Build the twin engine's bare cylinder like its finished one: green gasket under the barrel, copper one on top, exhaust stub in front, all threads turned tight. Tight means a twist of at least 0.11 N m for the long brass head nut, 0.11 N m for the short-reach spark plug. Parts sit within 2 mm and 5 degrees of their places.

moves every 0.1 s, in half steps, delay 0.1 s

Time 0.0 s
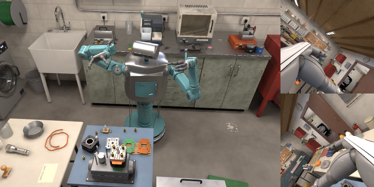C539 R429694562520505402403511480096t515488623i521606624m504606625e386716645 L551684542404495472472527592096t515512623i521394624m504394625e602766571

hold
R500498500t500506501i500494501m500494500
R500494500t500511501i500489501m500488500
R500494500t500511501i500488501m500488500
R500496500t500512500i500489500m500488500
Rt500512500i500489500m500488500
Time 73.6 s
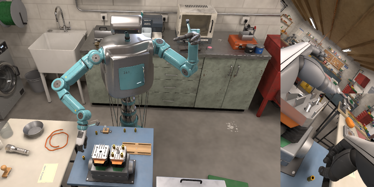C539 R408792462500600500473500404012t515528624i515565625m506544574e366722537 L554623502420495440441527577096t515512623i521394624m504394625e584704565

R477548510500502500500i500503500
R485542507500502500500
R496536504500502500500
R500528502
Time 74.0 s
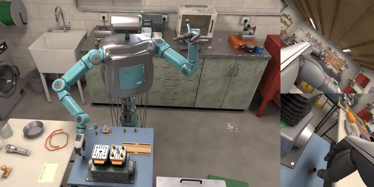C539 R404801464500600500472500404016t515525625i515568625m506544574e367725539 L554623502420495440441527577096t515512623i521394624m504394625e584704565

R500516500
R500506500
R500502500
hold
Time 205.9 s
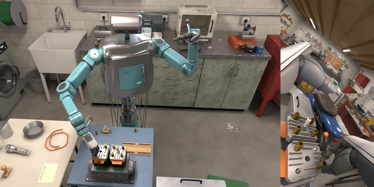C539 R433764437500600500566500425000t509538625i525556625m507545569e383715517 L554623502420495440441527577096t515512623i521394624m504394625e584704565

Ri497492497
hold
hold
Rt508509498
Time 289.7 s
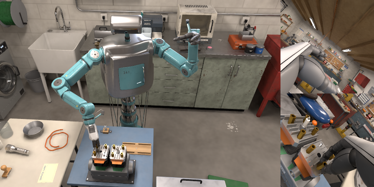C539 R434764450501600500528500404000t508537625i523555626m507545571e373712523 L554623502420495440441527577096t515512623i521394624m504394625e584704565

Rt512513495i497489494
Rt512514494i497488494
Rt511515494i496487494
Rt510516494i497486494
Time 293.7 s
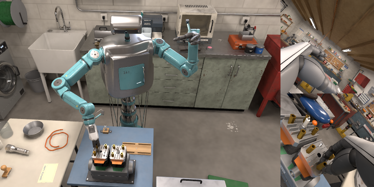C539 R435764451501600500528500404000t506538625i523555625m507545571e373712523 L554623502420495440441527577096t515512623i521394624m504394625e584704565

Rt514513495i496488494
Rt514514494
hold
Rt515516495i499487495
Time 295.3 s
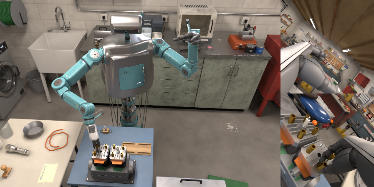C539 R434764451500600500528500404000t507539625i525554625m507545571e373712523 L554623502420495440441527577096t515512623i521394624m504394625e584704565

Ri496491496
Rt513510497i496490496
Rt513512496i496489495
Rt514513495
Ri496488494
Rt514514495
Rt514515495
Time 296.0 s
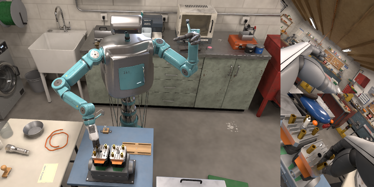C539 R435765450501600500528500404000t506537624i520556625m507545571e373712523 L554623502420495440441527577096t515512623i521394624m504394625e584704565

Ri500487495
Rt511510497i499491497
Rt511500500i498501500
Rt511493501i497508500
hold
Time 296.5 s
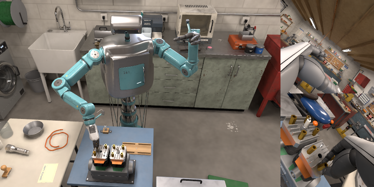C539 R434765450500600500528500404002t509535624i516559625m507545571e373712523 L554623502420495440441527577096t515512623i521394624m504394625e584704565

Rt504496500
Ri500502500
Ri501501500
Ri500499500
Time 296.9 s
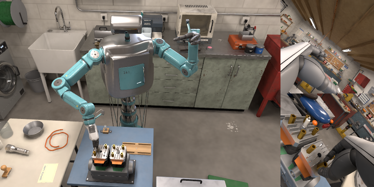C539 R435764451500600500528500404010t515530624i516564625m507545571e373712523 L554623502420495440441527577096t515512623i521394624m504394625e584704565

Ri499500500m500499501
Rm499499503
hold
R500488500t500496500i500504500
R500466500m500500501
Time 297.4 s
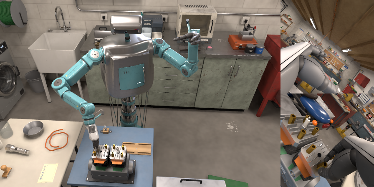C539 R435764451500600500528500404011t515529624i515565625m506544574e373712523 L554623502420495440441527577096t515512623i521394624m504394625e584704565

R495452516500504500500
R487452549500506500500
R476466585500510500500
R470484612502512500500
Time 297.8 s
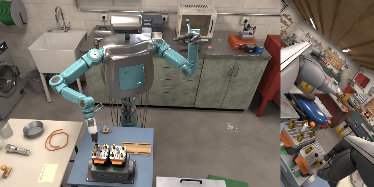C539 R432755460500600499524499403015t515526624i515568625m506544574e366706528 L554623502420495440441527577096t515512623i521394624m504394625e584704565

R467502626502514500500
R467520628502516500500
R468542622502518500500
R470568610502518500500
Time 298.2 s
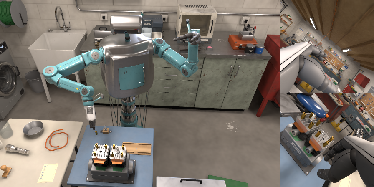C539 R425758486500600499512499401015t515526624i515568625m506544574e356696540 L554623502420495440441527577096t515512623i521394624m504394625e584704565

R475588599502518500500
R478600587502518500500
R480606581502518500500
R479608577502516500500
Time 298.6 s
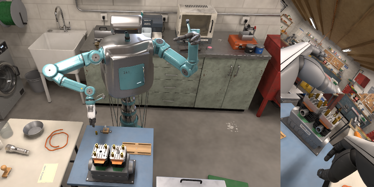C539 R421778505500600500499500400015t515526624i515568625m506544574e355700543 L554623502420495440441527577096t515512623i521394624m504394625e584704565

R481602571500514500500
R484594559500510500500e512554507
R489580541500506500500
R495560520500504500500
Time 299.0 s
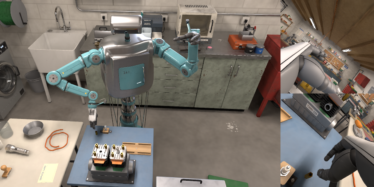C539 R417798518500600500491500400015t515526624i515568625m506544574e357712545 L554623502420495440441527577096t515512623i521394624m504394625e584704565

R499540508
R500518502
hold
R500500498
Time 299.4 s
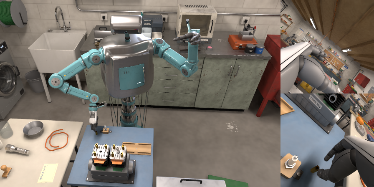C539 R417803519500600500490500400015t515526624i515568625m506544574e358715545 L554623502420495440441527577096t515512623i521394624m504394625e584704565

hold
R500506500t500501500
R500520500500502502500t501506499i501495499m500500499
R500530500t500501500i500499500m500499500
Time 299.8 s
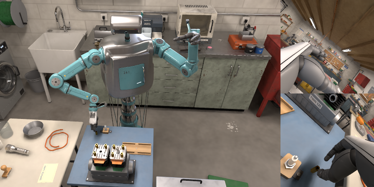C539 R417805519500600500490500401013t515527624i516567625m506544574e359717545 L554623502420495440441527577096t515512623i521394624m504394625e584704565

R500534500t500506499i500495499m500500499
R500532500t499497501i499502501m500500501
R500528500
R500520500t500496501
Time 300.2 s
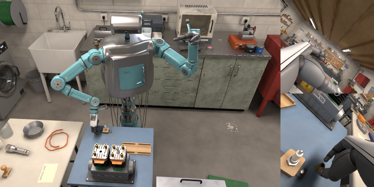C539 R417812518499600500490500401013t515528624i515566625m506543574e361721546 L554623502420495440441527577096t515512623i521394624m504394625e584704565

R500510500
hold
hold
Rt500507500i500494500
hold
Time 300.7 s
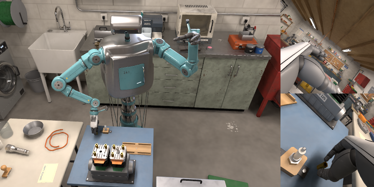C539 R417813518499600500490500401012t515528625i515566626m506543575e361722546 L554623502420495440441527577096t515512623i521394624m504394625e584704565

Rt500506500i501494500
Rt500505500i501494500
Rt500505500i501494500
Rt500502499i500497499
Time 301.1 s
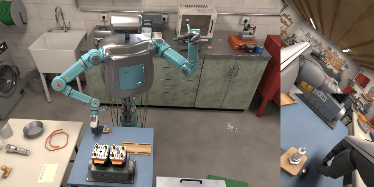C539 R417813518499600500490500401003t515534625i516560626m506544575e361722546 L554623502420495440441527577096t515512623i521394624m504394625e584704565

Rt501508497i501492497m500500498
Rt501514495i502487495m500500497
Rt502517494i503485494m500500497
Rm500500497
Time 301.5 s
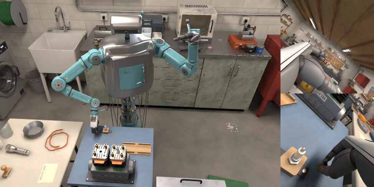C539 R417813518499600500490500401002t515535624i516558625m506544572e361722546 L554623502420495440441527577096t515512623i521394624m504394625e584704565

Ri502485494m500500497
Rm500500497
Rm500500497
R500488498
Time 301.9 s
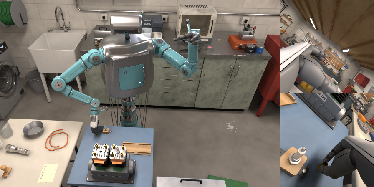C539 R417813518499600500490500401001t515535624i516558625m506544568e361722546 L554623502420495440441527577096t515512623i521394624m504394625e584704565

R502466496m500500497
R507444482500498500500
R515432459500496500500m500500497
R522428437500492500500
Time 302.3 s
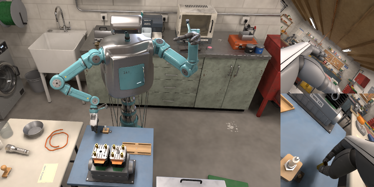C539 R419803514499600500491500400002t515535624i516558625m506544565e359716544 L554623502420495440441527576096t515512623i521394624m504394625e584704565

R527428426500490500500m500501497
R529428422500490500500
R531428420500488500500
R531428420500486500500
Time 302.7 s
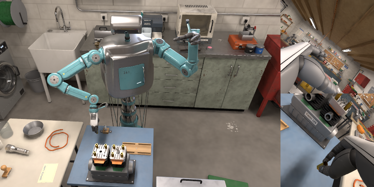C539 R425788498499600500499500400002t515535624i516558625m506545563e359711539 L554623502420495440441527576096t515512623i521394624m504394625e584704565

R530430418500486500500
R530430418500486500500e514482469
R529428420500486498500
R529428420498486498500
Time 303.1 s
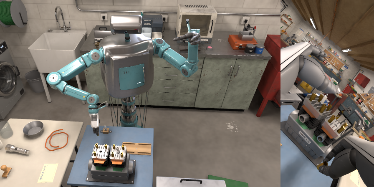C539 R431773481499600500509501400002t515535624i516558625m506545563e362707533 L554623502420495440441527576096t515512623i521394624m504394625e584704565

R531432420498486500500
R532436416500486500500
R534444410500486500500
R534456406498488500500
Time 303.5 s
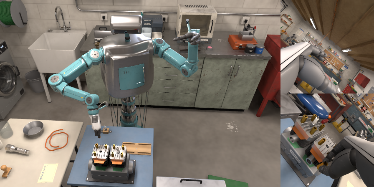C539 R437759463500600501519501402002t515535624i516558625m506545563e370708525 L554623502420495440441527576096t515512623i521394624m504394625e584704565

R537470402498488500500
R537484400498490500500
R537496404498492500500
R529508422498494500500
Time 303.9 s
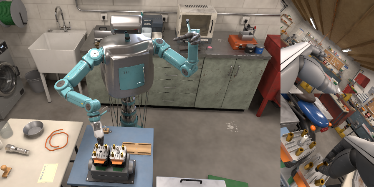C539 R445755442500600500526500404002t515535624i516558625m506545563e384711515 L554623502420495440441527576096t515512623i521394624m504394625e584704565

R517524455
R505530482498498502500
R498520496
hold
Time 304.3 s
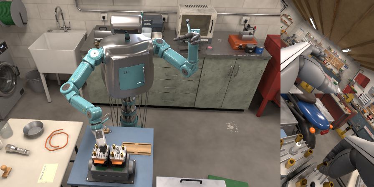C539 R447759436499600500528500404002t515535624i516558625m506545563e390713512 L554623502420495440441527576096t515512623i521394624m504394625e584704565

hold
hold
R500502500
R500508500
R500512500
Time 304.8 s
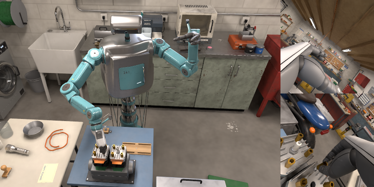C539 R447760436499600500528500404002t515535624i516558625m506545563e390713512 L554623502420495440441527577096t515512623i521394624m504394625e584704565

R500512500
R500510500
R500512500
R500512500e500498498
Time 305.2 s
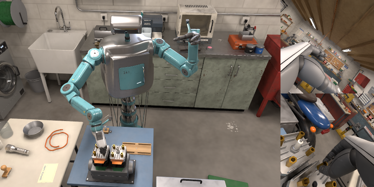C539 R447762436499600500528500404002t515535624i516558625m506545563e390714513 L554623502420495440441527577096t515512623i521394624m504394625e584704565

R500512500
R500508500
R500508500502500500500
R500500500
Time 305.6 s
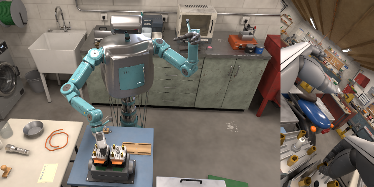C539 R447764436500600499528499404002t515535624i516558625m506545563e390714512 L554623503420495440441527576096t515512623i521394624m504394625e584704565

R500500500500500500500
hold
hold
hold
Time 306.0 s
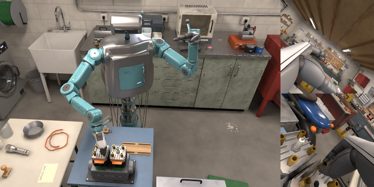C539 R447764436500600500528500404002t515535624i516558625m506545563e390714513 L554623502420495440441527577096t515512623i521394624m504394625e584704565

hold
Rt501505498i501495498m500500501
Rt500496500i500504500m500500502
Rt498496500i501504500m500500503
Rt495498500i505503500
Rt491501500i509499500m500500502
Rt490504500i510496500m500499502
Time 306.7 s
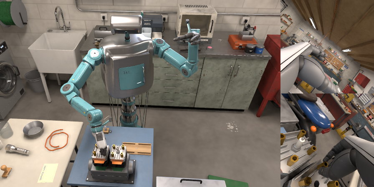C539 R447764436500600500528500404008t512531624i519562625m506545566e390714513 L554623502420495440441527577096t515512623i521394624m504394625e584704565

Rt493506500i506494500
Rt500508500i501493499m500500502
Rt506510499i496490498
Rt509511498i494489497
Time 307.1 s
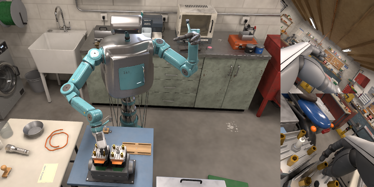C539 R447764436500600500528500404000t505537624i526555625m506544568e390714513 L554623502420495440441527577096t515512623i521394624m504394625e584704565

Rt510507499i495493498
Rt510507499
Rt510508498
Rt510509497i498492496m500500501
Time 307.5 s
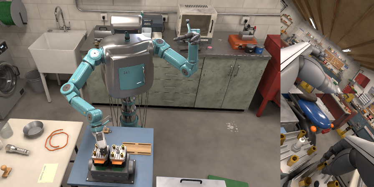C539 R447764436500600500528500404000t508536625i522555626m506545568e390714513 L554623502420495440441527577096t515512623i521394624m504394625e584704565

Ri497492496
Rt509511496i496491496
Rt509512496i497490496
hold
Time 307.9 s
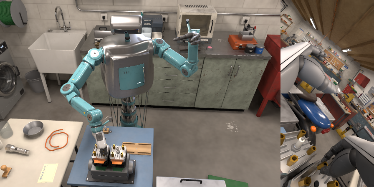C539 R447764436500600500528500404002t512535625i518557625m506545569e390714513 L554623502420495440441527577096t515512623i521394624m504394625e584704565

Rt507513496
Rt503500500i499501500
Rt503497500i499504500
Rt502496499i499504499
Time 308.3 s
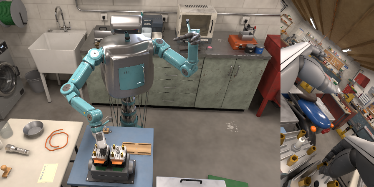C539 R447764436500600500528500404004t515533625i516559626m506545569e390714513 L554623502420495440441527577096t515512623i521394624m504394625e584704565

Rt497497499i502503499
Rt492500500i507500500
Rt488504500i510497500
Rt490506500i509495500
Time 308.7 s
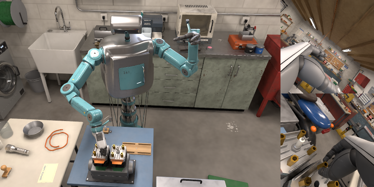C539 R447764436500600500528500404008t511531624i521562625m506545569e390714513 L554623502420495440441527577096t515512623i521394624m504394625e584704565

Rt496507499i503494499
Rt504509499i498491498
Rt509511498i495488497
Rt511508499i496492498
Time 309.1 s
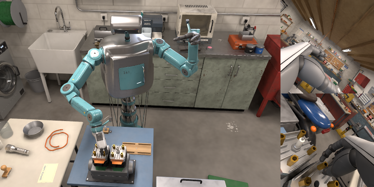C539 R447764436500600500528500404000t505538624i525554624m506545569e390714513 L554623502420495440441527577096t515512623i521394624m504394625e584704565

hold
Ri497493497
R500500500502500500500t509509498i496492497
Rt510509497i496492496
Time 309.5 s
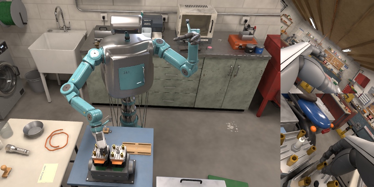C539 R447764436500600500528500404000t508537625i523555625m506545569e390714512 L554623502420495440441527577096t515512623i521394624m504394625e584704565

Rt510510496i496491496
R500502500t510511496i497490496
hold
Rt507513496i499489496
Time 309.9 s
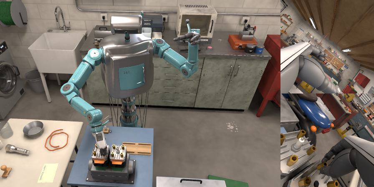C539 R447764436500600500528500404002t513534625i518557625m506545569e390714512 L554623502420495440441527577096t515512623i521394624m504394625e584704565

Rt503501500i498501500
Rt503498500i499503500
Rt502496499i499505499
Rt499497499i501503499
